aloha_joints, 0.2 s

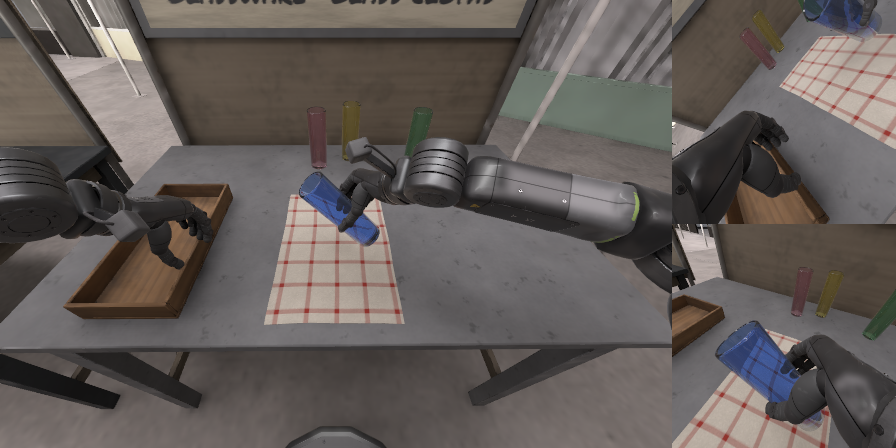R joints 100 39 -85 112 -119 58 -93, 531 -10 134, -1 50 -87, 100 7 3, 47, tips 15 8 124, 20 69 125, 4 71 126, -13 72 121, -28 66 110. L joints 109 76 -87 128 78 -67 36, 442 263 125, 0 0 -100, -94 34 0, 50, tips 15 -14 124, 21 -79 126, 4 -80 125, -12 -80 122, -27 -82 109. Torso joints 187. Base. Head 0 36. Camera 159 1 472, 71 0 -71, 0 -100 0
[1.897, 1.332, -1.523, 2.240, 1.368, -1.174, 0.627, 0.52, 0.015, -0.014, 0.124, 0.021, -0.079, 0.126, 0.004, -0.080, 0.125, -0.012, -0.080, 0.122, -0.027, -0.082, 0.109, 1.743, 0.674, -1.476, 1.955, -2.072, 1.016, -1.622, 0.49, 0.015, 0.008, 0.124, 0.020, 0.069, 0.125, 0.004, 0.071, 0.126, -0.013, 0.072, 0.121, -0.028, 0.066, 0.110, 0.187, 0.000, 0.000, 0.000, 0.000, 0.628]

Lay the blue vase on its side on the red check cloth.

[1.897, 1.333, -1.523, 2.240, 1.369, -1.173, 0.627, 0.52, 0.015, -0.015, 0.124, 0.021, -0.079, 0.126, 0.004, -0.080, 0.125, -0.012, -0.080, 0.122, -0.028, -0.082, 0.109, 1.791, 0.583, -1.532, 1.924, -2.113, 1.151, -1.626, 0.33, 0.016, 0.040, 0.119, 0.020, 0.051, 0.120, 0.004, 0.059, 0.122, -0.013, 0.070, 0.120, -0.028, 0.064, 0.109, 0.187, 0.000, 0.000, 0.000, -0.001, 0.628]
